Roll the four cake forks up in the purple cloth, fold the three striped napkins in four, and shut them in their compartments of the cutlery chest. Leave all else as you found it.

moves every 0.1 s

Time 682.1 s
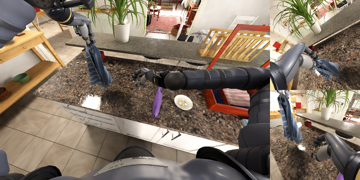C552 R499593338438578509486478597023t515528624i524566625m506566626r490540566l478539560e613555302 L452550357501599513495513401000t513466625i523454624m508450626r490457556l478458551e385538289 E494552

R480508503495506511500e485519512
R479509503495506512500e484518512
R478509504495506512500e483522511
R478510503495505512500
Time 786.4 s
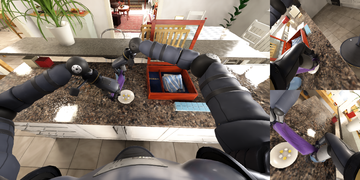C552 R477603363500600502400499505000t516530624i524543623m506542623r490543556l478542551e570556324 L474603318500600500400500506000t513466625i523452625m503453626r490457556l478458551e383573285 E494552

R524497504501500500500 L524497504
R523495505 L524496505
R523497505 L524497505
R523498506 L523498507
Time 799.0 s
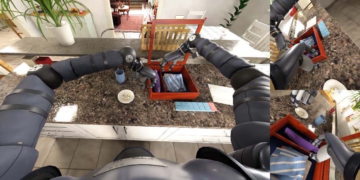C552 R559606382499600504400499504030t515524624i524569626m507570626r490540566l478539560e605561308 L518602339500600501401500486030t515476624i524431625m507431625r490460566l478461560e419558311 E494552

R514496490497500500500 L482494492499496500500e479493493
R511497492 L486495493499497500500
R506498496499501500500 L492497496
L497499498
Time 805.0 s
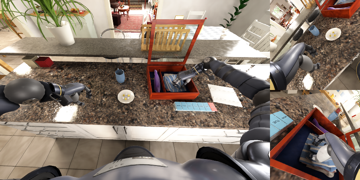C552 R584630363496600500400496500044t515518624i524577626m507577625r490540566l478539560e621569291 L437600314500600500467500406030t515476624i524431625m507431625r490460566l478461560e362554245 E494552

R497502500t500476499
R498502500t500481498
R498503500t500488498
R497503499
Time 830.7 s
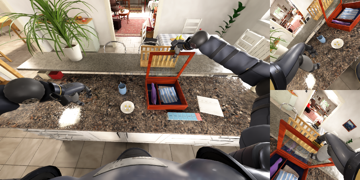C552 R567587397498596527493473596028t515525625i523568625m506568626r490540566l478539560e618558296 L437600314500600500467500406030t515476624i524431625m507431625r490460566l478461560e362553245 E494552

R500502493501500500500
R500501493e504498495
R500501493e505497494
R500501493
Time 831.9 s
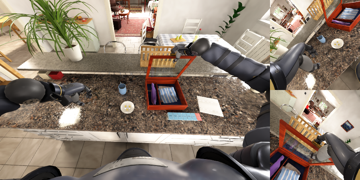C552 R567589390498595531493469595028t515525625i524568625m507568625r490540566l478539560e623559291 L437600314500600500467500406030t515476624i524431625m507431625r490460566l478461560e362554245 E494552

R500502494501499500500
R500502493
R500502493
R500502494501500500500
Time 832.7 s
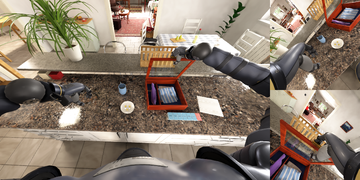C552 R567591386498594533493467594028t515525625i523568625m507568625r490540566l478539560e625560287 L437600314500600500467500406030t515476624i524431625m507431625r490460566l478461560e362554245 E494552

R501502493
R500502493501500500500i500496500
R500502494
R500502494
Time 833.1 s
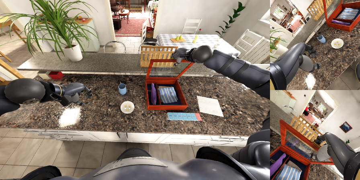C552 R567592383498594534493466594028t515525625i524568626m507568625r490540566l478539560e626560285 L437600314500600500467500406030t515476624i524431625m507431625r490460566l478461560e362554245 E494552

R500503494501500500500
R500503494
R500503494
R500503494501500500500
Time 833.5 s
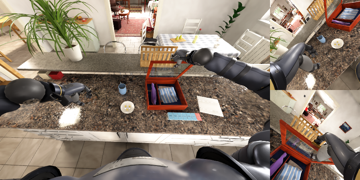C552 R567593381498594535493465593028t515525625i524568626m507568625r490540566l478539560e627560283 L437600314500600500467500406030t515476624i524431625m507431625r490460566l478461560e362554245 E494552

R500503494i499497499
R500503494
R500503494501500500500
R500503494
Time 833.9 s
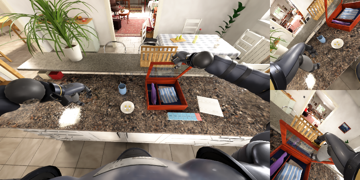C552 R567594378498593537493463593028t515525625i523568625m507568625r490540566l478539560e628561281 L437600314500600500467500406030t515476624i524431625m507431625r490460566l478461560e362553245 E494552

R500502494
R501502494i500497499
R501503495501500500500
R500502495
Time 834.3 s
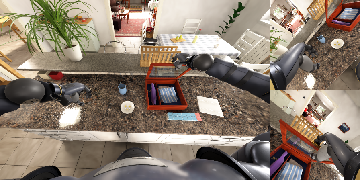C552 R567595376497593538493462592028t515525625i524568625m507568625r490540566l478539560e629561279 L437600314500600500467500406030t515476624i524431625m507431625r490460566l478461560e362553245 E494552

R500501496
hold
hold
R500502496501500500500
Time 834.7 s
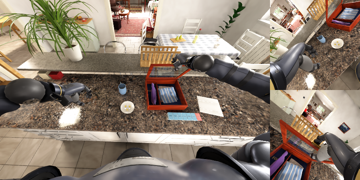C552 R567595376498592538493462592028t515525625i524568625m507568625r490540566l478539560e629561279 L437600314500600500467500406030t515476624i524431625m507431625r490460566l478461560e362553245 E494552

R500505492
R500507488502500501500
R500509486
R500510484502500500500
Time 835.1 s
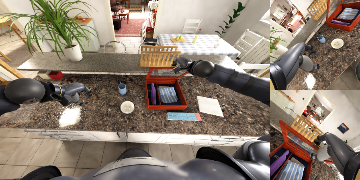C552 R567598371497591540494459591028t515525625i524568625m507568625r490540566l478539560e631561276 L437600314500600500467500406030t515476624i524431625m507431625r490460566l478461560e362554245 E494552

R500510485503500500500
R500511485503500500500i500497500
R500511485502500500500
R501511486502500500500
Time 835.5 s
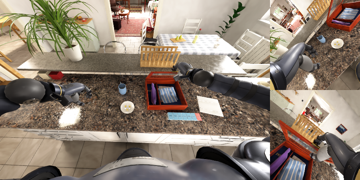C552 R567603365497590544494456589028t515525625i524568625m507568625r490540566l478539560e633561271 L437600314500600500467500406030t515476624i524431625m507431625r490460566l478461560e362554245 E494552

R500512486502499500500
R500513486502499500500
R500513487503500500500
R500513488503500500500
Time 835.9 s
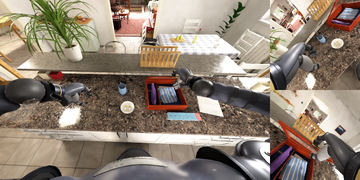C552 R567608359497588548493452587028t515525625i524567625m507568625r490540566l478539560e634562267 L437600314500600500467500406030t515476624i524431625m507431625r490460566l478461560e362554245 E494552

R500513488502500501500i500499499
R500513488502500501500
R500514488502500500500
R500514488502500500500
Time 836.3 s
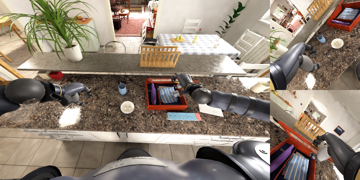C552 R567614354496586551494449586028t515525625i524568625m507568625r490540566l478539560e635562264 L437600314500600500467500406030t515476624i524431625m507431625r490460566l478461560e362554245 E494552

R500514489503500500500
R500515489503500500500i500499500
R500515489502500500500
R500515490502500500500
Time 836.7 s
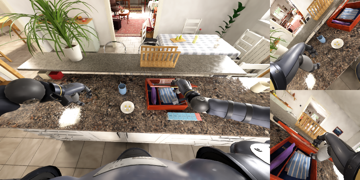C552 R567620350496584554494446584028t515525625i524568625m507569625r490540566l478539560e635564263 L437600314500600500467500406030t515476624i524431625m507431625r490460566l478461560e362554245 E494552

R500515491502500500500i499498500
R500516491502500500500
R500516491503500500500
R500516491503500500500i500499500
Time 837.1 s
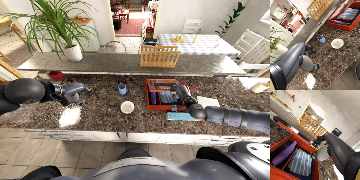C552 R567627346496582558494442581028t515525625i523568625m507568625r490540566l478539560e635566263 L437600314500600500467500406030t515476624i524431625m507431625r490460566l478461560e362554245 E494552

R501516492502500500500
R501516493502500500500e498505504
R500516493502500500500
R500516493503500500500
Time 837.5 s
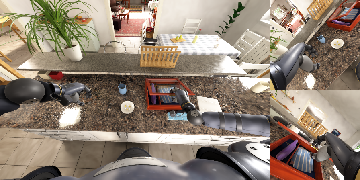C552 R567633343495580560494439579028t515525625i524568625m507568625r490540566l478539560e634569264 L437600314500600500467500406030t515476624i524431625m507431625r490460566l478461560e362553245 E494552

R500517493502500500500
R500517494502500500500
R500517495503500501500
R500517495503500501500
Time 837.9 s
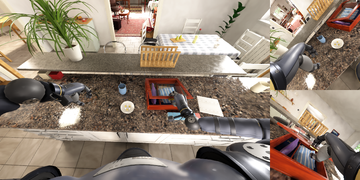C552 R567641340495577564494436577028t515525625i524568625m507568625r490540566l478539560e633573265 L437600314500600500467500406030t515476624i524431625m507431625r490460566l478461560e362553245 E494552

R500518495502500500500
R500518495502500500500
R500518495502500500500
R500517496502500500500
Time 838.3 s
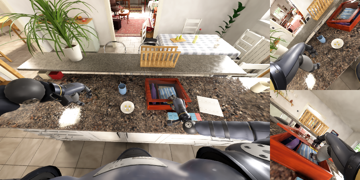C552 R567648338495575566494434575028t515525625i524568625m507569625r490540566l478539560e631579266 L437600314500600500467500406030t515476624i524431625m507431625r490460566l478461560e362553245 E494552

R500516497502500500500
R501514498502500500500
R500510498502500500500
R500505499
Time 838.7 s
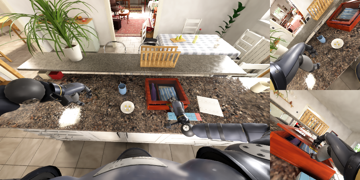C552 R567653338495573569494431572028t515525625i524568625m507569625r490540566l478539560e629583266 L437600314500600500467500406030t515476624i524431625m507431625r490460566l478461560e362553245 E494552

hold
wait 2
R500501500
hold
R500502500
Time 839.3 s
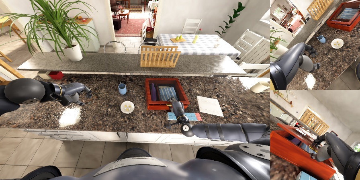C552 R567654338495573569494431572028t515525625i524568625m507569625r490540566l478539560e629584266 L437600314500600500467500406030t515476624i524431625m507431625r490460566l478461560e362553245 E494552

R500503500
R500504500
R500504500
R500503500
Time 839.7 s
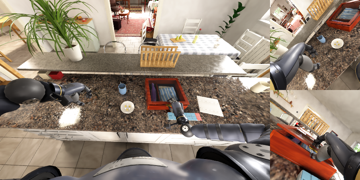C552 R567655338495573568494431572028t515525625i524568625m507569625r490540566l478539560e628585267 L437600314500600500467500406030t515476624i524431625m507431625r490460566l478461560e362553245 E494552

R500503500
R500503500
R500503500
R500503500
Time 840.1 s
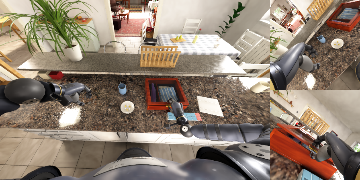C552 R567657338495573569494431572028t515525625i524568625m507569625r490540566l478539560e628585267 L437600314500600500467500406030t515476624i524431625m507431625r490460566l478461560e362553245 E494552

R500504500i501499500
R501504500
R500503500
R500503500e498501504
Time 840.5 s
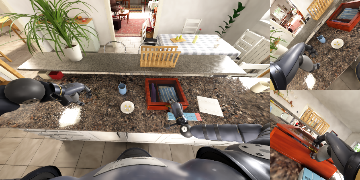C552 R567658337495573569494431572028t515525625i525568625m507569625r490540566l478539560e627586267 L437600314500600500467500406030t515476624i524431625m507431625r490460566l478461560e362553245 E494552

R500504500i499500500
R500504500
R500504499
R500503499
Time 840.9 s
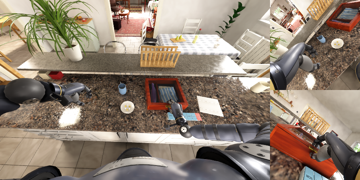C552 R567659337495573569494431572028t515525625i524568625m507569625r490540566l478539560e627587268 L437600314500600500467500406030t515476624i524431625m507431625r490460566l478461560e362553245 E494552

R500503500
R500504500
R501504500
R501504500 L500500500
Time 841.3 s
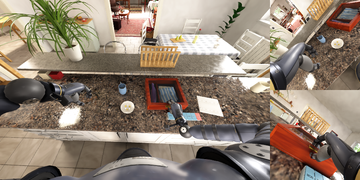C552 R567660338495572569494431572030t515525625i524569626m507570625r490540566l478539560e626587268 L437600314500600500467500406030t515476624i524431625m507431625r490460566l478461560e362554245 E494552

R500504500
Rm499498500
R501500501
Ri500497499m500497500
R500501501m500497500
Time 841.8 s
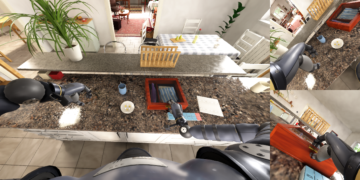C552 R567660337495572569494431572029t515525625i524569626m506569625r490540566l478539560e627587268 L437600314500600500467500406030t515476624i524431625m507431625r490460566l478461560e362553245 E494552

hold
Ri499498500m500498500
hold
R500501499
R500499498i500497500
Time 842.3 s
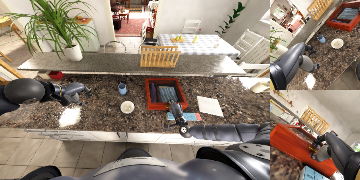C552 R567660337495572569495431572029t515525625i523568625m506569626r490540566l478539560e626587268 L437600314500600500467500406030t515476624i524431625m507431625r490460566l478461560e362553245 E494552

R500498495
R500498491
R500498488m500497499
R500498488
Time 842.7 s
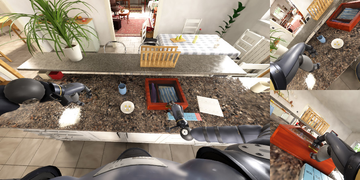C552 R567659333495573568494431572026t515525625i523566625m506567625r490540566l478539560e627586267 L437600314500600500467500406030t515476624i524431625m507431625r490460566l478461560e362553245 E494552

R500499490i500501500m500501500
R500500493i500502500
R500500496
R500500498m500501500
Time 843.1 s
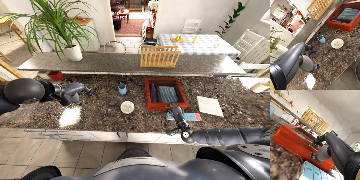C552 R567659330495573568494431573028t515525625i523568625m506568625r490540566l478539560e628586265 L437600314500600500467500406030t515476624i524431625m507431625r490460566l478461560e362553245 E494552

hold
hold
hold
Re501502494
Re501505488
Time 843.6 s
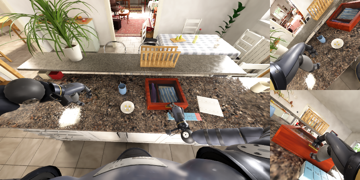C552 R567659330495573568494431572028t515525625i523568625m506568625r490540566l478539560e628586264 L437600314500600500467500406030t515476624i524431625m507431625r490460566l478461560e362553245 E494552

Re502506483
Re501507481
Re500508481
Re500508481
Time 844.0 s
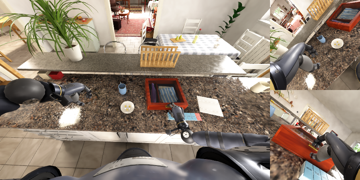C552 R567659330495573568494431573028t515525625i523568625m506568625r490540566l478539560e628589257 L437600314500600500467500406030t515476624i524431625m507431625r490460566l478461560e362553245 E494552

Re499508481
Re498508480
Re497509479
Re496510478
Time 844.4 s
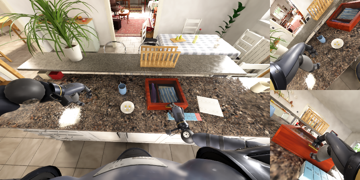C552 R567659330495573568494431573028t515525625i523568625m506568625r490540566l478539560e627593248 L437600314500600500467500406030t515476624i524431625m507431625r490460566l478461560e362554245 E494552

Re495510477
Re493512476
R499500500e492513475
Re489513473
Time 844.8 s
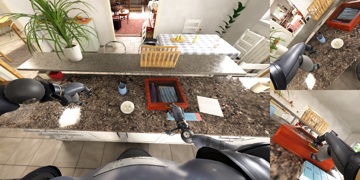C552 R567659330495573568494431573028t515525625i523568625m506568625r490540566l478539560e625598238 L437600314500600500467500406030t515476624i524431625m507431625r490460566l478461560e362553245 E494552

Re487514472
Re484515471
Re481516470
Re477516470
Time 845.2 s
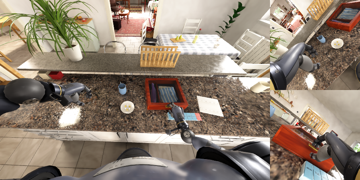C552 R567659331495573568494431573028t515525625i523568625m506568625r490540566l478539560e618604225 L437600314500600500467500406030t515476624i524431625m507431625r490460566l478461560e362553245 E494552

Re474517471
Re472517472
Re469517474
Re466517476
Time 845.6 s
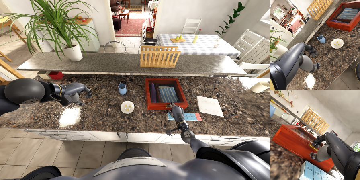C552 R567659331495573568494431573028t515525625i523568625m506568625r490540566l478539560e605612214 L437600314500600500467500406030t515476624i524431625m507431625r490460566l478461560e362553245 E494552

Re463516478
Re463515482
R500499500e466513486
Ri500501500m500501500e471510490 Lt500502500i500498500m500498500
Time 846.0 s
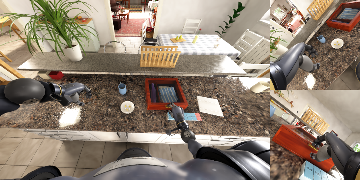C552 R567659330495573568494431573028t515525625i523568625m506568625r490540566l478539560e590618206 L437600314500600500467500406030t515476624i524431625m507431625r490460566l478461560e362553245 E494552

R502496498t500491500i500510500m500509500e477505491 Lt500511500i500489500m500489500
R505490496t500483500i500518500m500517500e483501490 Lt500519500i500481500m500481500
R508483494t500476500i500524500m500524500e483499487 Lt500525500i500475500m500475500
R511476492t500479500i500520500m500521500e479499486
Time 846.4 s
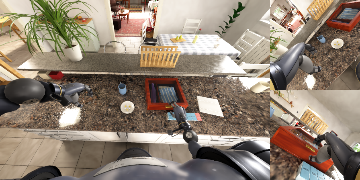C552 R569655329495573568494431573059t515510625i524585626m506584626r490540566l478539560e581620201 L437600314500600500467500406065t515492625i524413626m507413626r490460566l478461560e362554245 E494552

R515474493499499500500t500486499e475502489
R519475495498498500500t500494499
R523478499496497499500e501501501
R526481502494496499500e514500506
